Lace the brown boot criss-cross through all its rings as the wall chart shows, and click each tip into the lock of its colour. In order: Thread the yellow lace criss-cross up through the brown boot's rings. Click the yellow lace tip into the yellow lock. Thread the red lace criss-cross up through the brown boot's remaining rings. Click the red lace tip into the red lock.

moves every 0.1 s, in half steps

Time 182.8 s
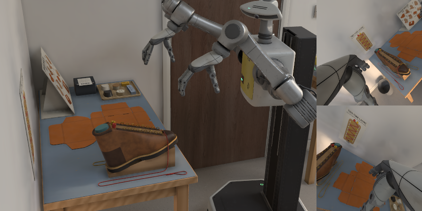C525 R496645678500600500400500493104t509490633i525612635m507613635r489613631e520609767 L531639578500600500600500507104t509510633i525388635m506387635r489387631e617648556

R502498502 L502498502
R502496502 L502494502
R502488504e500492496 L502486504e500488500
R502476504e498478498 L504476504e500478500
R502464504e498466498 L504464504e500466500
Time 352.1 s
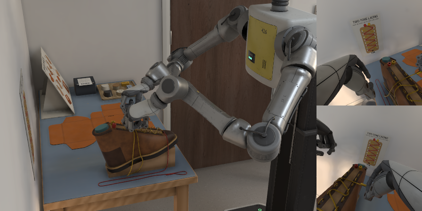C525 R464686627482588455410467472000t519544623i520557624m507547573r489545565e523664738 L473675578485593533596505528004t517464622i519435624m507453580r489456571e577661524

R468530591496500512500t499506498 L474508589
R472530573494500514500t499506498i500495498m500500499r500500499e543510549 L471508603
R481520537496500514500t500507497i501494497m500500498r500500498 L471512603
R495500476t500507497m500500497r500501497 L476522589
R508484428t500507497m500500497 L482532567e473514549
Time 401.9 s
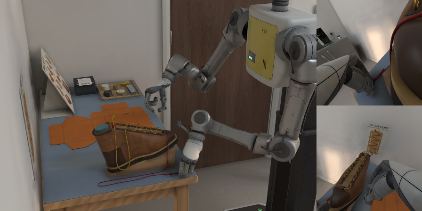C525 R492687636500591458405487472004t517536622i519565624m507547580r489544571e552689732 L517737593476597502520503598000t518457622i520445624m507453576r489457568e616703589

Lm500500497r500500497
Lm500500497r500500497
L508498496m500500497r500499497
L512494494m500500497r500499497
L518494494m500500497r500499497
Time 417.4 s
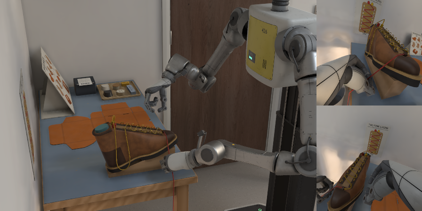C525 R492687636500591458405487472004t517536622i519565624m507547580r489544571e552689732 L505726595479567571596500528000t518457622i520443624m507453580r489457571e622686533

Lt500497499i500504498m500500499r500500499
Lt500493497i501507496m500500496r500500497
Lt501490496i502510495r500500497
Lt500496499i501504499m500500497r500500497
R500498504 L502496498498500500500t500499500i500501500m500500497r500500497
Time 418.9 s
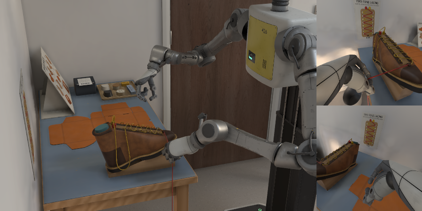C525 R483691675517591463409499458004t517536622i519565624m507547580r489544571e556668768 L507710583484583554596501528000t519456622i521445624m507451569r489454561e618674519

R475508605502490492500 L505460472486500494500t501490496
R477508601504490492500 L505458470488500496500t501490496
R478508591504490492500 L505452464486500496500t501490496i501510494
R482506578504492492500 L505444458484502494500t501490496
R486504558502494494500 L505438454486502494500t501490496
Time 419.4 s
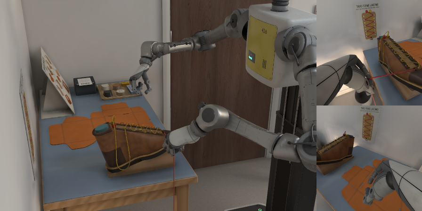C525 R476694702527590467414507450004t517536622i519565624m507547580r489544571e558652781 L508697572488590541596500528000t519455622i520445624m507451568r489454560e614663511

R491502538502496498500 L505436450486500496500t501490496
R498500518 L505434448486500496500t501490496e489430460
L505432448488500496500t501490496e487424462
L503434448488500494500t501490496
R502498498 L503436448488500496500t501490496
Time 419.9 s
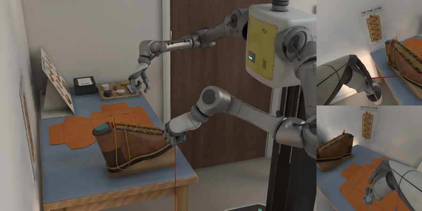C525 R476695705528590468415508448004t517536622i519565624m507547580r489544571e558649782 L509680558491595530596500528000t519455622i520445624m507451568r489454560e612645501

L503436446488500496500t501490496
L505438446490502496500t501490496
L507440444490502496500t501490496
L508442440492500496500t501490496
L506440436492500498500t501490496
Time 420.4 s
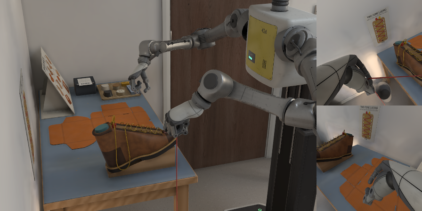C525 R476695705528590468415508448004t517536622i519565624m507547580r489544571e558649782 L510665543494597522596500528000t519455622i520445624m507451568r489454560e615627495

L508442434494500498500t501490496
L508440428494500498500t501490496
L510440424494500498500t501490496
L512442420t501490496
L512446418t501490496
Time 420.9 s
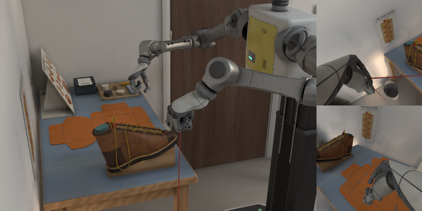C525 R476695705528590468415508448004t517536622i519565624m507547580r489544571e558649782 L512650523495598517596500527000t519455622i520445624m507451568r489454560e623609492

L512448416498498500500t501490496
L514450416t501490496
L514450414t501490496
L514450416t501490496
L514450416t501490496
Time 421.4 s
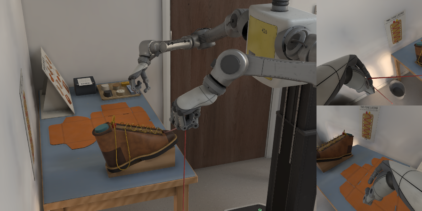C525 R476694705528590468415508448004t517536622i519565624m507547580r489544571e558649782 L514637500495598517596500528000t519455622i520445624m507451568r489454560e630596493

L514450416t501490496
L514450416t501490496
L512450416t501490496
L512452420t501490496
L512454424t501490496
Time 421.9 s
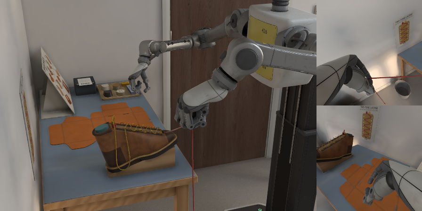C525 R476694705528590468415508448004t517536622i519565624m507547580r489544571e558649782 L517624478495598517596500528000t519455622i520445624m507451568r489454560e630593493

L512460432t501490496
L510464442t501490496
L511464446t501490496
L511464446t501490496e464500497
L509466446t501490496e462500499
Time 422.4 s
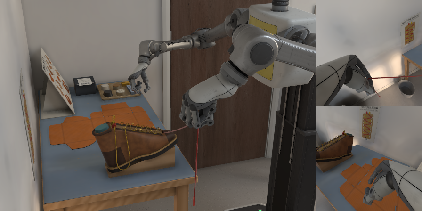C525 R476694705528590468415508448004t517536622i519565624m507547580r489544571e558649782 L519616463495598517596500528000t519455622i520445624m507451568r489454560e624593493

L509468446t501490496e458500499
L511466446t501490496
L511466446t501490496
L511466446t501490496
L509466448t501490496
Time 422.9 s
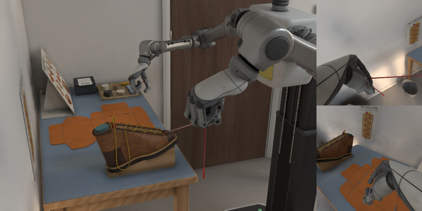C525 R476694705528591468415508448004t517536622i519565624m507547580r489544571e558649782 L521607447495598517596500528000t519455622i520445624m507451568r489454560e613592493

L507472458t501490496
L505478470t501490496
L506486484t501490496
Lt501490496
Lt501490496
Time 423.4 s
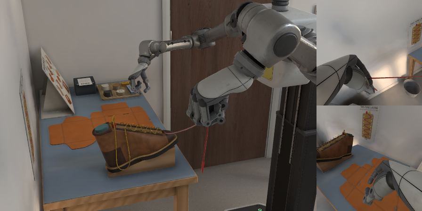C525 R476694705528590468415508448004t517536622i519565624m507547580r489544571e558649782 L522603441495598517596500528000t519455622i520445624m507451568r489454560e604590495

Lt501490496
Lt501490496
Lt501490496
R500500502 L502498504t501490496
Lt501490496
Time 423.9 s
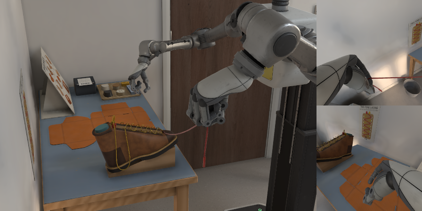C525 R475695705528590468415508448004t517536622i519565624m507547580r489544571e558649782 L521603441495599516596500528000t519455622i520445624m507451568r489454560e604590495

R502500502 L502498504t501490496
R502500502 Lt501490496
Lt501490496
Lt501490496
Lt501490496
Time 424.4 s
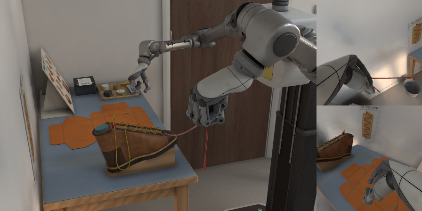C525 R475695705528590468415508448004t517536622i519565624m507547580r489544571e558649782 L521603441495599516596500528000t519455622i520445624m507451568r489454560e604590495

Lt501490496
Lt501490496
Lt501490496
Lt501490496
Lt501490496
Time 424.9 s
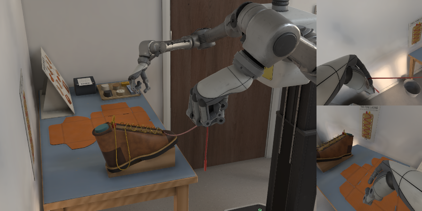C525 R475695705528590468415508448004t517536622i519565624m507547580r489544571e558649782 L521603441495599516596500528000t519455622i520445624m507451568r489454560e604590495

Lt501490496
Lt501490496
Lt501490496
Lt501490496
Lt501490496
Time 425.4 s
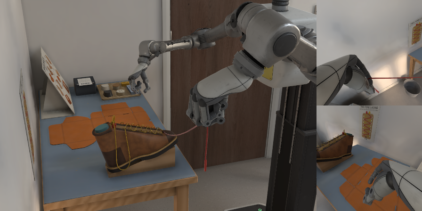C525 R475695705528590468415508448004t517536622i519565624m507547580r489544571e558649782 L521603441495599516596500528000t519455622i520445624m507451568r489454560e604590495

Lt501490496
Lt501490496
Lt501490496
Lt501490496
Lt501490496
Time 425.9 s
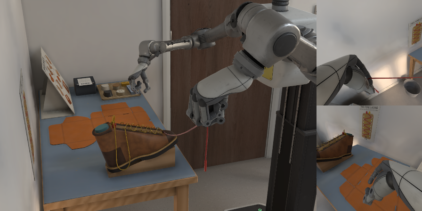C525 R475695705528590468415508448004t517536622i519565624m507547580r489544571e558649782 L521603441495599516596500528000t519455622i520445624m507451568r489454560e604590495

Lt501490496
Lt501490496
L502504512t501490496
L503512528502500500500t501490496
L503524548t501490496
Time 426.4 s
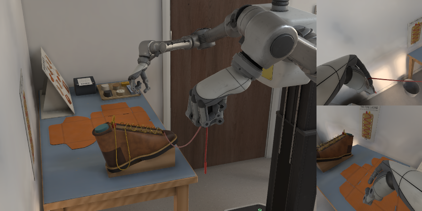C525 R475695705528590468415508448004t517536622i519565624m507547580r489544571e558649782 L521605445495598517596500528000t519455622i520445624m507451568r489454560e607591494

L502536566502500500500t501490496
L500548584504500500500t501490496
L500552594t501490496e570500498
L501556596506502502500t501490496e566494502
L501556598506502502500t501490496e550490503
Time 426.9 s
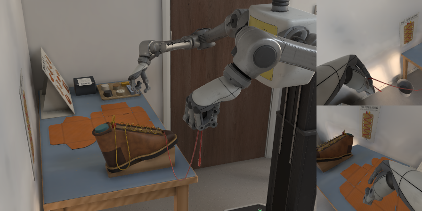C525 R475695705528590468415508448004t517536622i519565624m507547580r489544571e558649782 L521619467496598519596499528000t519455622i520445624m507451568r489454560e626592493

L499556598506500500500t501490496e542490505
L499556598506500500500t501490496e532488505
L499556596506500500500t501490496
L501556596506500500500t501490496
L501554596506500502500t501490496
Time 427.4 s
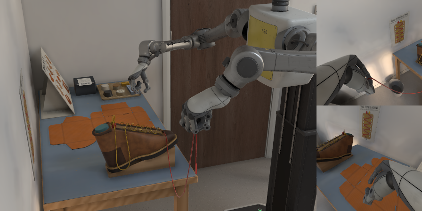C525 R475695705528590468415508448004t517536622i519565624m507547580r489544571e558649782 L520634492497597522596497528000t519455622i520445624m507451568r489454560e635589494

L499554596t501490496
L499556596504500500500t501490496
L501558596506500500500t501490496
L500556594t501490496
L500556594504500500500t501490496
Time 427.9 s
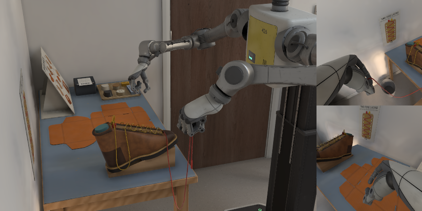C525 R475695705528590468415508448004t517536622i519565624m507547580r489544571e557649782 L520649517496597526596496528000t519455622i520445624m507451568r489454560e635595493

L501554596504500500500t501490496
L503554596t501490496
L505552596504502500500t501490496
L504550594t501490496
L504546590502500500500t501490496
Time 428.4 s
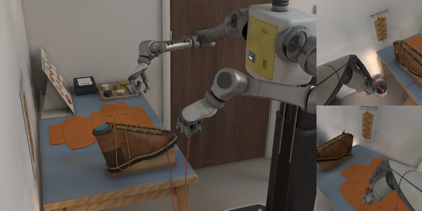C525 R475695705528590468415508448004t517536622i519565624m507547580r489544571e557649782 L520662540497596528596495527000t519455622i520445624m507451568r489454560e627613492

L506544586502500500500t501490496
L506542584t501490496
L506540582t501490496
L506540582t501490496
L508540582502500500500t501490496
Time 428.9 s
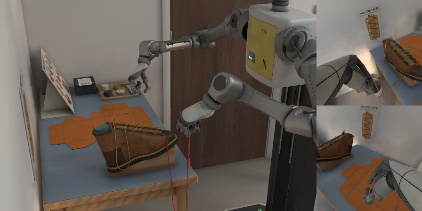C525 R475695705528590468415508448004t517536622i519565624m507547580r489544571e558649782 L521675564497596529596495528000t519455622i520445624m507451568r489454560e616635497

L508534576t501490496e461598543
L508528566t501490496e474656583
L507524556t501490496e485678612
L509528556t501490496e487638604
L510532568t501490496e478584579
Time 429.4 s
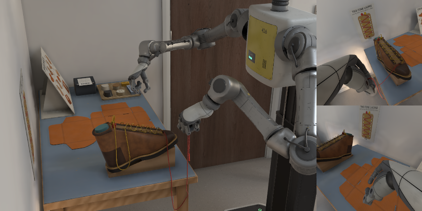C525 R475695705528590468415508448004t517536622i519565624m507547580r489544571e558649782 L523682581497595530596494528000t519455622i520445624m507451568r489454560e610670517

L506534578t501490496
L504534584498502500500t501490496
L502530584498504500500t501490496
L498526582498506500500t501490496
L496522580500506500500t501490496
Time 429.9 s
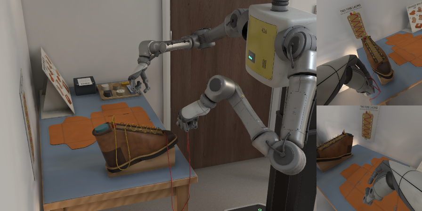C525 R475695705528590468415508448004t517536622i519565624m507547580r489544571e557649782 L523691603498596528597495525000t519455622i520445624m507451568r489454560e601682534

L494518576500508500500t501490496
L490514572500508500500t501490496
L488512568500508500500t501490496e455508543
L486510568498510500500t501490496
L486508568498512500500t501490496
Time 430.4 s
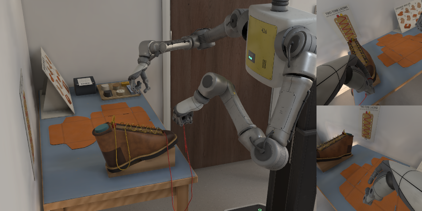C525 R475695705528590468415508448004t517536622i519565624m507547580r489544571e557649782 L519695622500596527598495517000t519455622i520445624m507451568r489454560e590686547

L484504570500512500500t501490496
L482504568500512500500t501490496
L480504569498512500500t501490496
L480504569498512500500t501490496e453492543
L480504567500512502500t501490496e455488541
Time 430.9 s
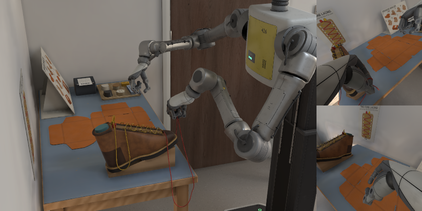C525 R475695705528590468415508448004t517536622i519565624m507547580r489544571e557649782 L514696641504597525600494506000t519455622i520445624m507451568r489454560e578686560

L476502561500512502500t501490496e459486537
L475502555500512500500t501490496e451474523
L477502545500510500500t501490496e448468509
L477504539500508502500t501490496e458474511
L475504535502508502500t501490496
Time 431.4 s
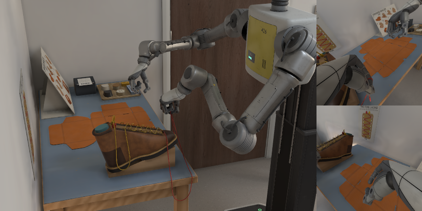C525 R475695705528590468415508448004t517536622i519565624m507547580r489544571e557649782 L507698654506597523600495497000t519455622i520445624m507451568r489454560e566680566

L473502533502510500500t501490496
L473502533502510500500t501490496
L473504533500510502500t501490496
L473504533500510502500t501490496
L473502531502508502500t501490496
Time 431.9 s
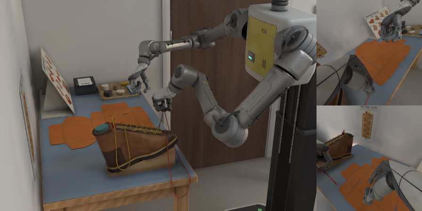C525 R475695705528590468415508448004t517536622i519565624m507547580r489544571e558649782 L499700663508597523599494488000t519455622i520445624m507451568r489454560e560677572

L477502525502508500500t501490496
L482500518t501490496
L492500508t501490496
Lt501490496
Lt501490496
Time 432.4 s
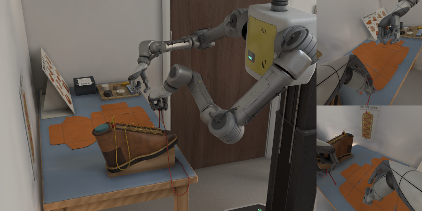C525 R475695705528590468415508448004t517536622i519565624m507547580r489544571e558649782 L496700667509597523599494485000t519455622i520445624m507451568r489454560e557675576

Lt501490496
Lt501490496
Lt501490496
L502498496t501490496
Lt501490496
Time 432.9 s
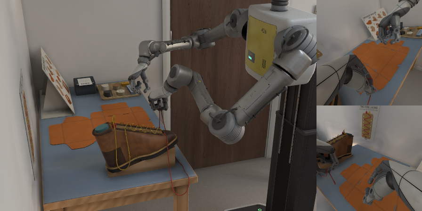C525 R475695705528590468415508448004t517536622i519565624m507547580r489544571e558649782 L496700667509597523599494485000t519455622i520445624m507451568r489454560e558675576

Lt501490496
Lt501490496
Lt501490496
Lt501490496
Lt501490496
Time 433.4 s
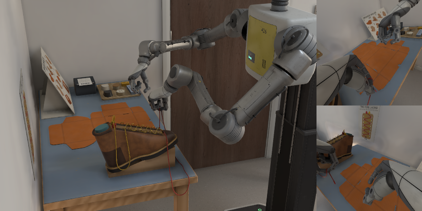C525 R475695705528590468415508448004t517536622i519565624m507547580r489544571e558649782 L496700667509597523599494485000t519455622i520445624m507451568r489454560e558675575

Lt501490496
Lt501490496
Lt501490496
Lt501490496
Lt501490496
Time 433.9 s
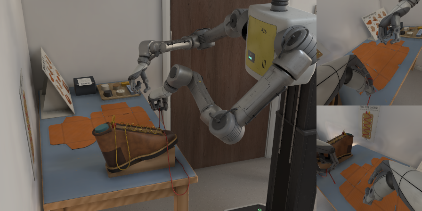C525 R475695705528590468415508448004t517536622i519565624m507547580r489544571e558649782 L496700667509597523599494485000t519455622i520445624m507451568r489454560e558675575

Lt501490496
Lt501490496
L504504496t501490496
L504516494t501490496
L504526492t501490496
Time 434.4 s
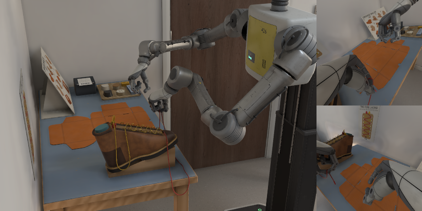C525 R475695705528590468415508448004t517536622i519565624m507547580r489544571e558649782 L496703666509597523599494485000t519455622i520445624m507451568r489454560e558676575

L502528492t501490496
L502528492t501490496e506504492
L504528490500502502500t501490496
L506526484t501490496
L507522478t501490496
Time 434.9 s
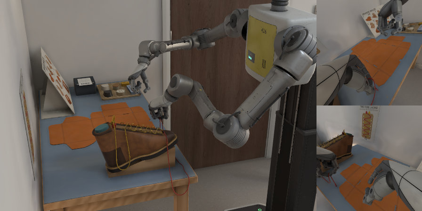C525 R475695705528590468415508448004t517536622i519565624m507547580r489544571e558649782 L496710663509597523599495484000t519455622i520445624m507451568r489454560e561678572

L507520474t501490496
L507518470t501490496
L509518470t501490496
L509518470t501490496
L507518470t501490496
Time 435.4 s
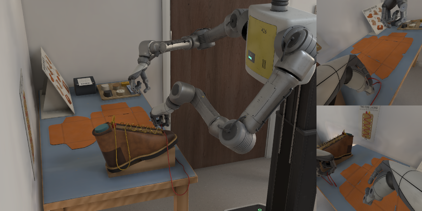C525 R475695705528590468415508448004t517536622i519565624m507547580r489544571e558649782 L498715657509597523599495484000t519455622i520445624m507451568r489454560e566680566

L507516470t501490496
L509516472t501490496
L507516474t501490496
L507518472t501490496
L507516474t501490496
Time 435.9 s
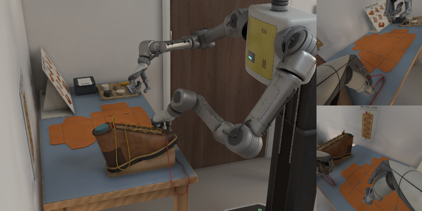C525 R475695705528590468415508448004t517536622i519565624m507547580r489544571e558649782 L499720649509597523599495484000t519455622i520445624m507451568r489454560e570681561

L507516476t501490496e509498480
L507514476t501490496
L506510482t501490496
Lt501490496
Lt501490496
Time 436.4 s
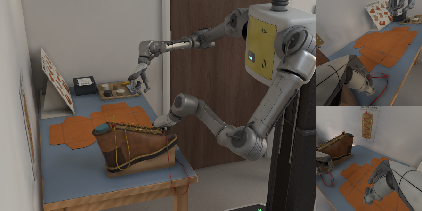C525 R475695705528590468415508448004t517536622i519565624m507547580r489544571e558649782 L500723645509597523599495484000t519455622i520445624m507451568r489454560e573682557

Lt501490496
Lt501490496
Lt501490496
Lt501490496
Lt501490496
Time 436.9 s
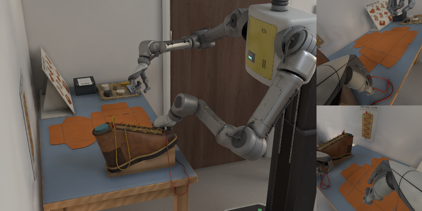C525 R475695705528590468415508448004t517536622i519565624m507547580r489544571e558649782 L500723645509597523599495484000t519455622i520445624m507451568r489454560e573682557

Lt501490496
Lt501490496
Lt501490496
Lt501490496
Lt501490496
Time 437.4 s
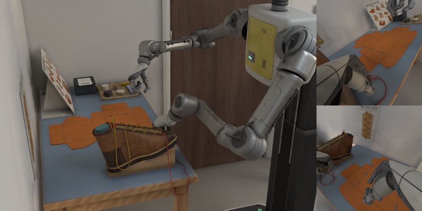C525 R475695705528590468415508448004t517536622i519565624m507547580r489544571e558649782 L500723645509597523599495484000t519455622i520445624m507451568r489454560e573682557

Lt501490496
Lt501490496
Lt501490496
Lt501490496
Lt501490496
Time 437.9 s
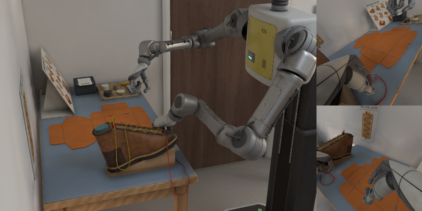C525 R475695705528590468415508448004t517536622i519565624m507547580r489544571e558649782 L500723645509597523599495484000t519455622i520445624m507451568r489454560e573682557

Lt501490496
Lt501490496
Lt501490496
Lt501490496
Lt501490496
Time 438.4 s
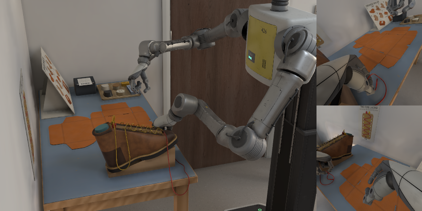C525 R475695705528590468415508448004t517536622i519565624m507547580r489544571e558649782 L500723645509597523599495484000t519455622i520445624m507451568r489454560e573682557

Lt501490496
Lt501490496
Lt501490496
Lt501490496
Lt501490496
L502490502500506500500t501490496
L500482506498514500500t501490496
L496472510496524500500t501490496
L494464514494530498500t501490496
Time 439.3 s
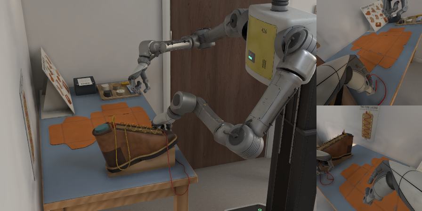C525 R475695705528590468415508448004t517536622i519565624m507547580r489544571e558649782 L500720646511597520597495475000t519455622i520445624m507451568r489454560e569678556

L492458516494534498500t501490496
L492458516494536500500t501490496
L492462518494536500500t501490496
L492468518494536498500t501490496
L493474520494536498500t501490496
